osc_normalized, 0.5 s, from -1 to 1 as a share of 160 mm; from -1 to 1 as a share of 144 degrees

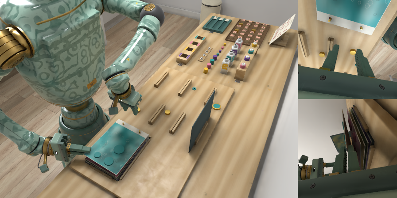R 340 -258 67, 90 42 -9, -7 -5 -100, 6. L 398 -55 129, 0 26 -96, -100 0 0, 37. Base. Camera 820 -576 813, -39 61 -69, 86 52 -3

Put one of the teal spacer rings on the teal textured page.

[-0.043, -0.113, -0.006, 0.003, 0.009, 0.001, 0.78, -0.284, 0.637, -0.239, 0.018, -0.001, -0.001, 0.39, 0.000, 0.000, 0.000]
